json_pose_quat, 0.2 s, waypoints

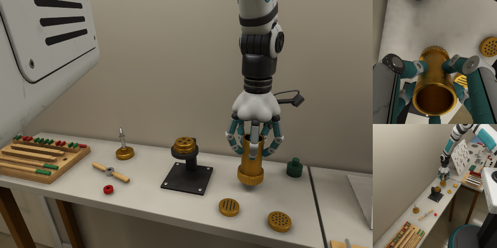R 431 -372 117, 0 0 -100, -56 83 0, 44, tips 0 -30 146, 29 -10 146, 17 24 146, -18 24 146, -29 -9 146. Base. Camera -67 -163 433, 90 -9 -42, -12 -99 -5
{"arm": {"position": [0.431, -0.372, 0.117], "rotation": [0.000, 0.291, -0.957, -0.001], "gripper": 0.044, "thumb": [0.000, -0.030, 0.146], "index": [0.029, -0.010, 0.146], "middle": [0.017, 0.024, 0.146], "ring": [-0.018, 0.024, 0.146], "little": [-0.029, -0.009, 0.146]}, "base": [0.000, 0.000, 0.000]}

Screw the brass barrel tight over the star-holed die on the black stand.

{"arm": {"position": [0.439, -0.340, 0.159], "rotation": [0.001, 0.337, -0.942, -0.001], "gripper": 0.029, "thumb": [0.000, -0.010, 0.136], "index": [-0.001, 0.000, 0.130], "middle": [0.001, 0.000, 0.130], "ring": [-0.001, 0.001, 0.130], "little": [0.000, 0.000, 0.130]}}
